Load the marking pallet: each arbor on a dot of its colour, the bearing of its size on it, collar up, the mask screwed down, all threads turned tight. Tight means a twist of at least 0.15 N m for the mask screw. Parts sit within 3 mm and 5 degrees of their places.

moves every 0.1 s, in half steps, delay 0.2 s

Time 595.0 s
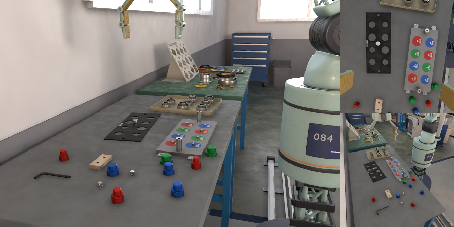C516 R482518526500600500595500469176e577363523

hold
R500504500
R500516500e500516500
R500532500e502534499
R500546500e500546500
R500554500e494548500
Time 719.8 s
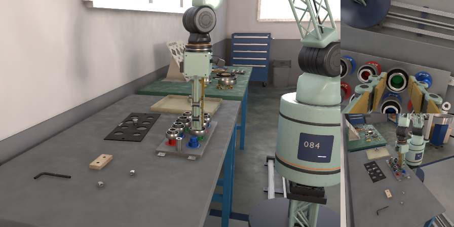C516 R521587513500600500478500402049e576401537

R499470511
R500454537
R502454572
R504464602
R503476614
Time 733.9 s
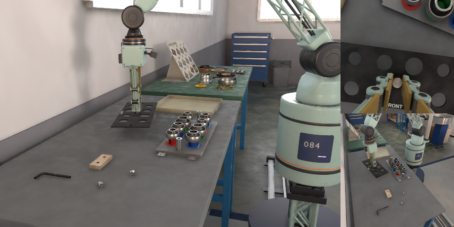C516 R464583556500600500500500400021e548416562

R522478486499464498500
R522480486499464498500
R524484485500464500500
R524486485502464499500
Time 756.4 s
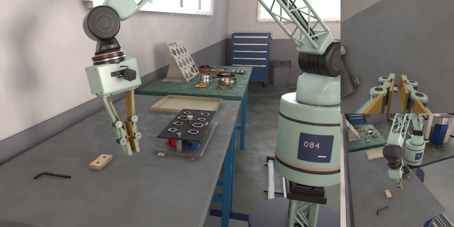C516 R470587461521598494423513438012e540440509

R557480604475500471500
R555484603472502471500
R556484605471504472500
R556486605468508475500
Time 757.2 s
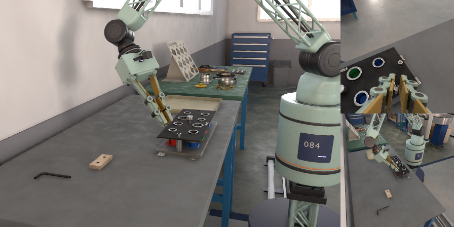C516 R494580503547576455423511438012e534430550

R552490598463524484500
R551492593464526486500
R547494589465528490500
R543496584468530491500
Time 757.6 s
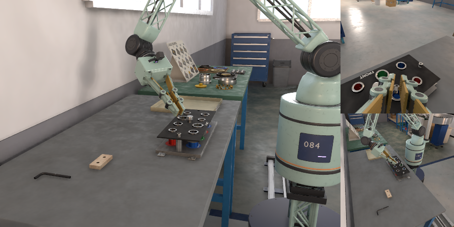C516 R505578523543556429414503450012e532431575

R542498583469532492500
R539500580469534492500
R538500575471536494500
R537504571474536494500
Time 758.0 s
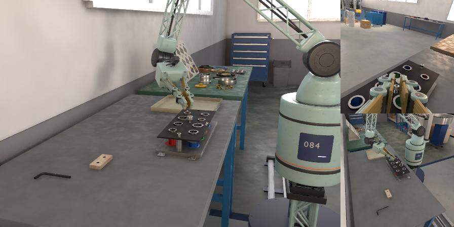C516 R514577541526535410404498472012e531436602

R536506569476538497500
R533510566478536495500
R533514566480534496500
R528522557486524496500
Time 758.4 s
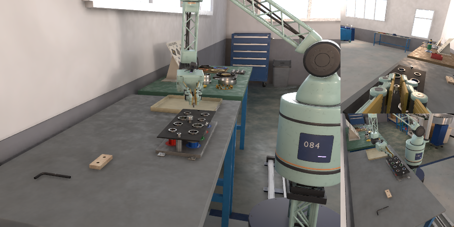C516 R521578555498517401400498501012e534445629

R521530543493510498500
R511528522
R505516509
hold
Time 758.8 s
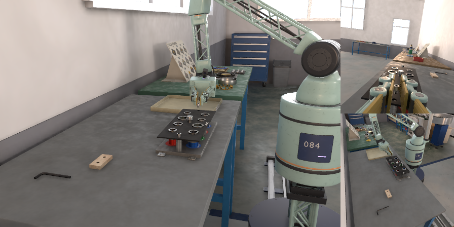C516 R527583566483507402402500517012e537458651

R502500499503500500500
hold
R500500500
hold
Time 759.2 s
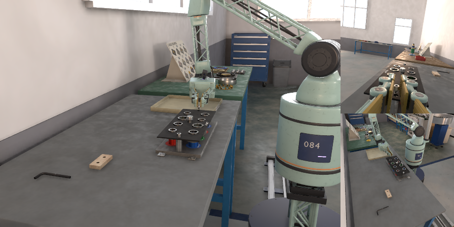C516 R527584567484508402401500516012e537459652

R497504500
R498506501
R498508501
R500506500
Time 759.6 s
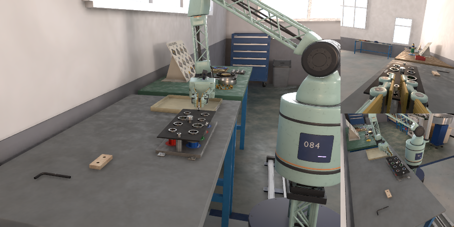C516 R527585567484509402401500516012e537459652

R500508500
R500508500
R500506500
R500504500
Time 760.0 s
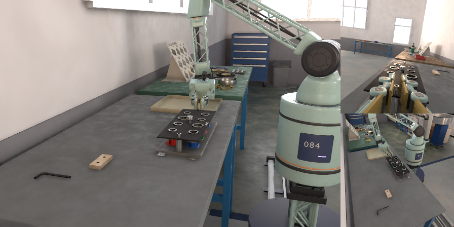C516 R527586567484508402401500516012e536461653

hold
hold
R497502503501500502514
hold
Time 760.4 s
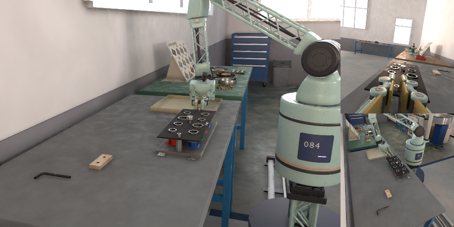C516 R527587566485508401401500515012e536462653

hold
hold
R499488498
R497468497503498503500
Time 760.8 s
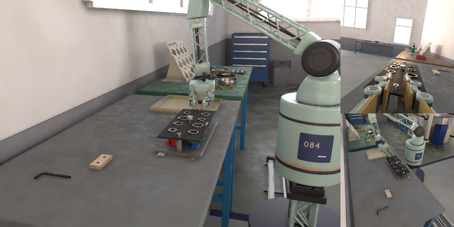C516 R527587567485508402401500515026e536462653

R486458483507488518500
R467462465513472536500
R453474448517458554500
R446482441518452561500
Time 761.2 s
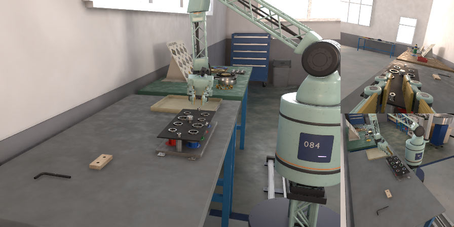C516 R524580564492512401401487506026e536452643

R442490439515452564500
R441496437512452563500
R442498436509452563500
R440500433507452563500
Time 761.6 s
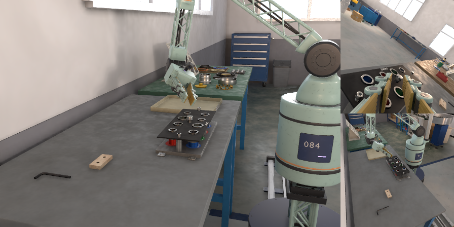C516 R514577553517525405417452473026e532444623

R437502433504450563500
R437504433501450562500
R436506431500448561500
R433506428497446561500
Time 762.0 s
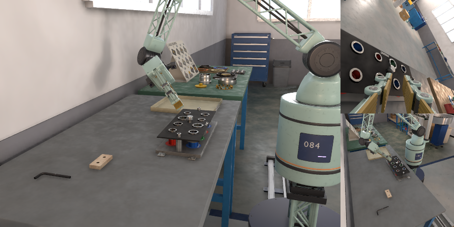C516 R501577540537542417461426446026e527440600

R432508427496446559500
R430510425494444558500
R429512427493444556500
R426514424493442556500
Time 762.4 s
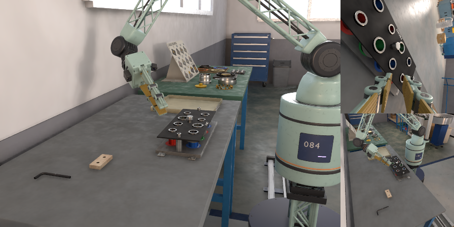C516 R487578525547558434518420443026e524440579

R426512424493440553500
R425512419492438552500
R422516419493436551500
R421518417492436549500
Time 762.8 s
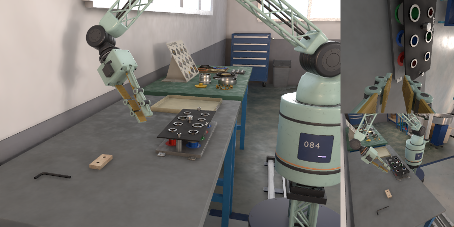C516 R471580510548573452568434467026e522443561

R420518416492436546500
R418520417494434545500
R420522416495434544500
R418522417496434541500
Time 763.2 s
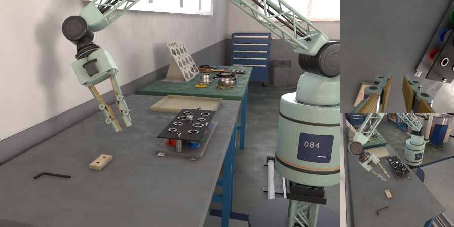C516 R455583493542586470591459509026e520450542

R418522417496434538500
R417524416497434537500
R418526417499434538500
R418530417500434537500
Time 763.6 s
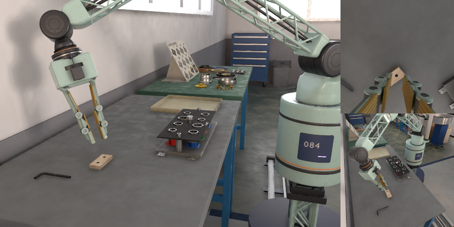C516 R438587476529595486582483554026e517460526

R421532420503438534500
R422534422503440531500
R435534434502450527500
R452534454503464521500
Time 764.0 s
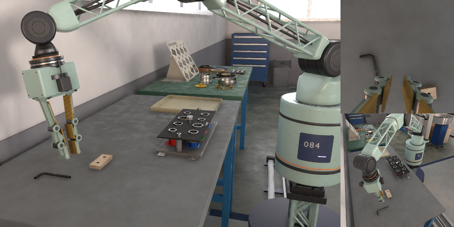C516 R422592459512599497551497586026e515475510

R471526475502480514500
R487514490499492508500
hold
hold
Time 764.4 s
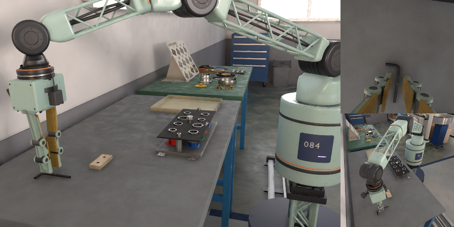C516 R413597450502600501530499595026e515486501

hold
hold
hold
R500504500
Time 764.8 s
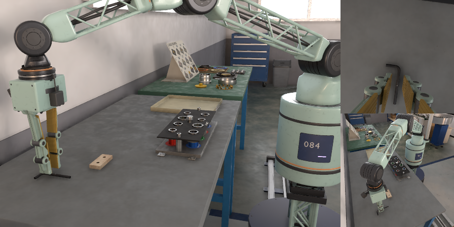C516 R413597450500600500530500595026e515484502

hold
hold
hold
R501508502500500500494
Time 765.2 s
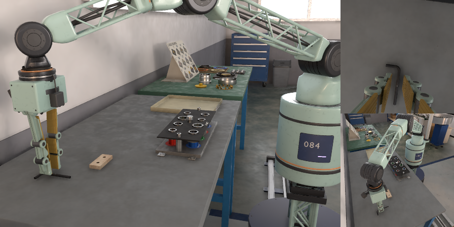C516 R413597450500600500530500595026e515484502

R503516503
R500520503500498500500
R500518500
R500514500
R500508500
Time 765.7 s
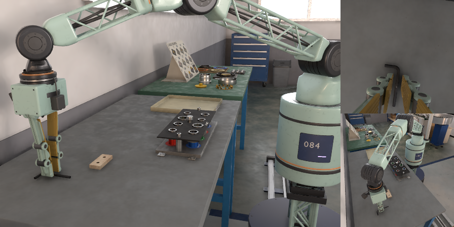C516 R413600451500600500529500596020e515485502

R500508500
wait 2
R500508500500500500490
R500508500500500500490
R500508500500500500490
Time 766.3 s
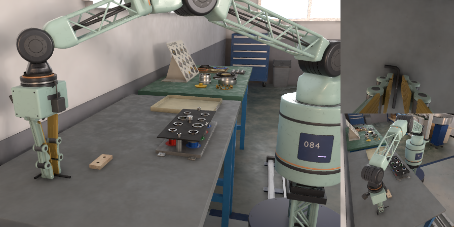C516 R413601450500600500529500596020e515485502

R500506500500500500487
hold
hold
hold
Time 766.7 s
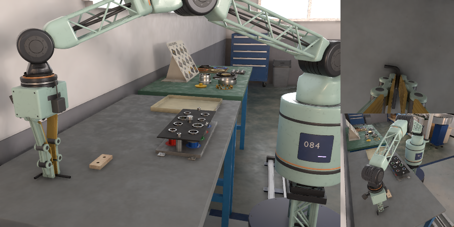C516 R413601451500600500529500596010e515485501

hold
hold
hold
R503496503499502498500
R507484508499504498500
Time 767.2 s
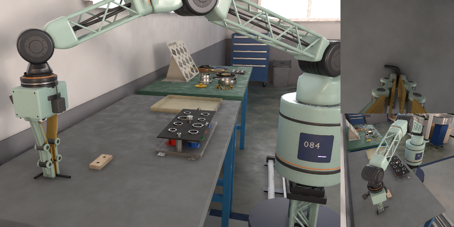C516 R413602451500600500529500596006e515485501

R522470523498512494500
R543462544497524490500
R560464564493536485500
R571468573492542481500
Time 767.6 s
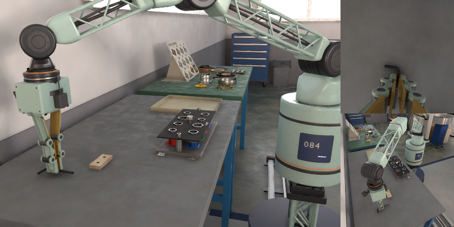C516 R416598453502600499535501594006e516481503

R575472578492546478500
R576474579493546477500
R576476579495548478500
R578478578496548477500
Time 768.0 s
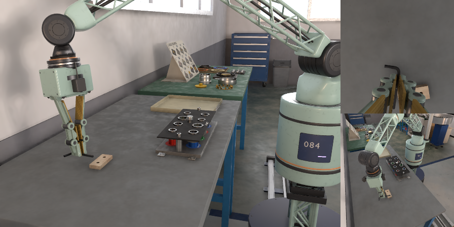C516 R433592470511599489565501576006e522457519

R578480578496550477500
R576480579496550477500
R578480581496550477500
R576480579497550479500
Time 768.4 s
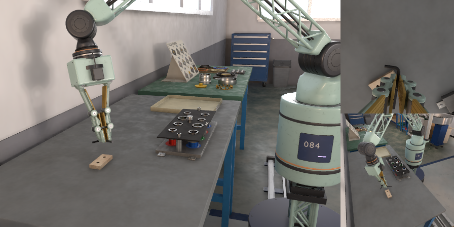C516 R447588484518597481585495552006e527445529

R576482579499552477500
R576482579500552476500
R576484579499552474500
R576484579499554474500
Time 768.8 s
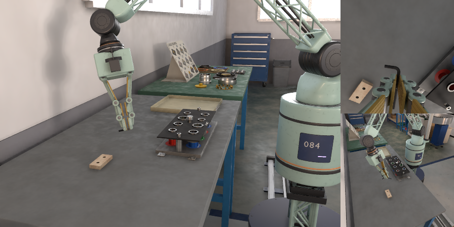C516 R463585501521593470597484517006e534432543

R576484579499554474500
R576484579499556474500
R576486579500556476500
R576486579502556475500
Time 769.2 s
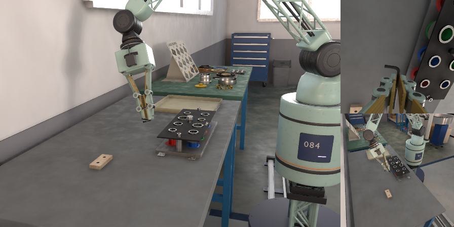C516 R479581517521589460593469479006e541422557

R579486580502558472500
R576488579501558470500
R575490578499558472500
R576490579499560472500
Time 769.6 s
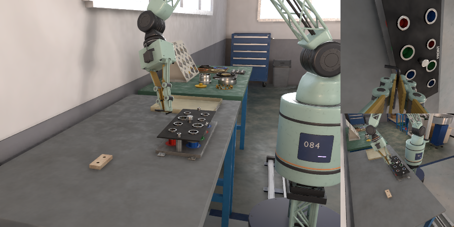C516 R495579533516586451570455444006e551413571

R575490578501560473500
R572494575502558472500
R560498564502548475500
R543504547501534480500
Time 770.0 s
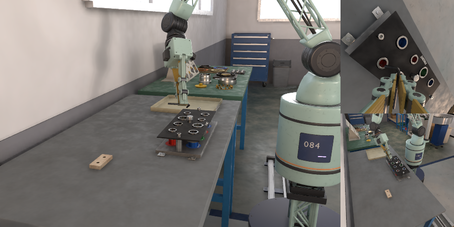C516 R511577549507582443530444423006e562406585

R525506526502520487500
R511504509
hold
R498500501
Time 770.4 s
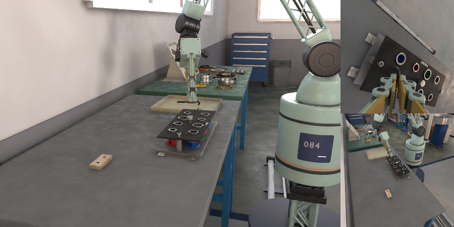C516 R519577557503582442505442419006e568403592

hold
hold
hold
hold
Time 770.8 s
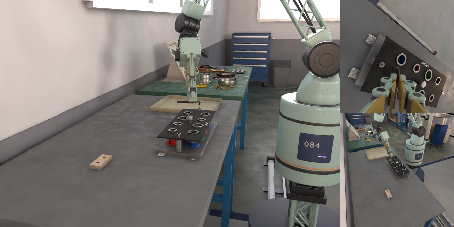C516 R519577558503582443505443418006e568403592

R498498501
hold
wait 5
R501500504486506502500
R501498510471512504500
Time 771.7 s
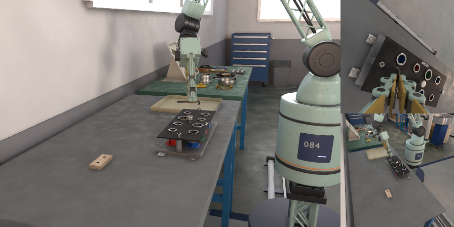C516 R519577558503582443505443418006e568403592

R499498517460518505500
R500498518458518507500
R501502520458518507500
R503502519458518507500
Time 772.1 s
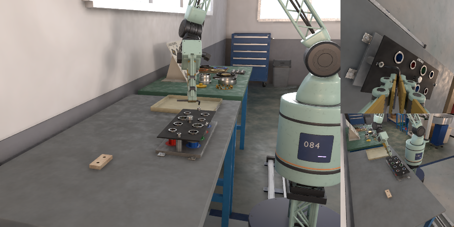C516 R519577559497572431501431428006e565407602

R503504519457518505500
R504504517457518505500
R503506519458518507500
R504506517458518507500
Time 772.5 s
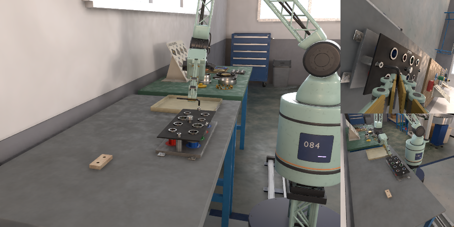C516 R520577563484549415497413450006e556420623

R504508517458516507500
R503508516458516507500
R506510513463514506500
R506510510467514505500
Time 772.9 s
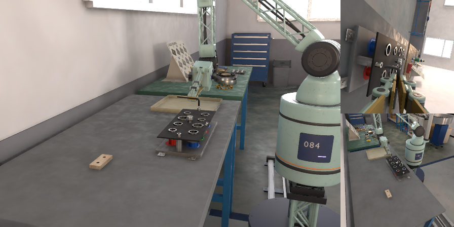C516 R520578567470522407497403477006e546441645

R505510506479508503500
R501510502
R500508497
R500508500
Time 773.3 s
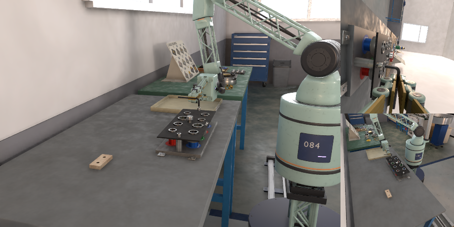C516 R521580569461500408500400500006e539464659

R500508500503500500500
R500508500
hold
hold
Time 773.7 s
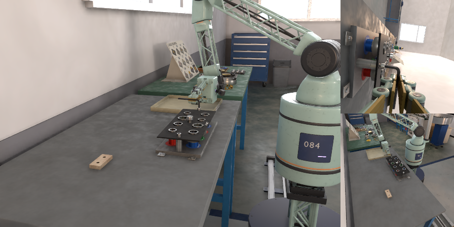C516 R521582569461499408500400501006e538466660

hold
R500500500500500500510
hold
hold
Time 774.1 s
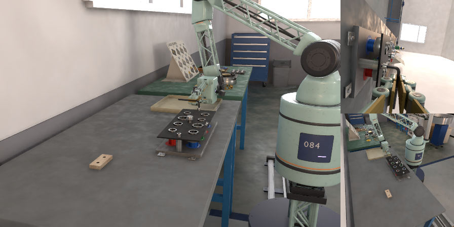C516 R521583569462500408500400500006e538466660

hold
hold
hold
R502500509
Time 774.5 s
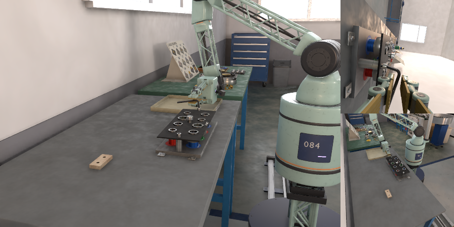C516 R521583569462500408500400500016e538466660

R510500523
R513498531503496497500
R508496522508488493500
R504496507514478488500
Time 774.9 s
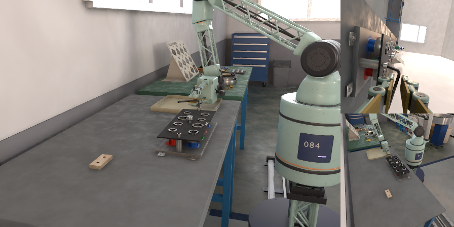C516 R522583571462500408500400500016e540466662

R503494503520470483500
R503494503526468478500
R500492503530470477500
R499492498533474477500
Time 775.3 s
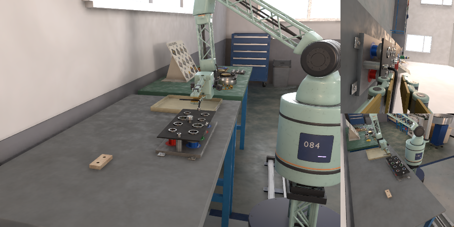C516 R524582574475510404493401492016e544455657

R497490497536478477500
R497488497539482477500
R496488495541484478500
R495486491543488479500
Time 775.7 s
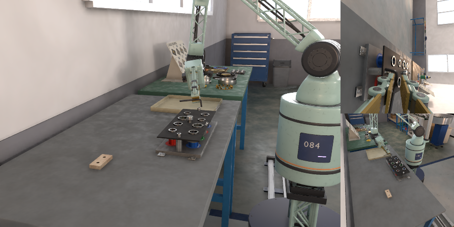C516 R524580574497534406480408468016e548437640

R494486490543490479500
R494486487546494479500
R490486485548498482500
R490484482548502485500
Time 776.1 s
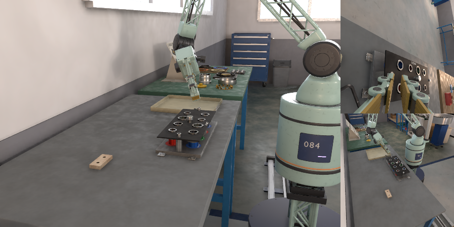C516 R523577573515561422469428438016e556417614

R487484482551506488500
R485486479550510491500
R483484475551514495500
R481488474550518499500
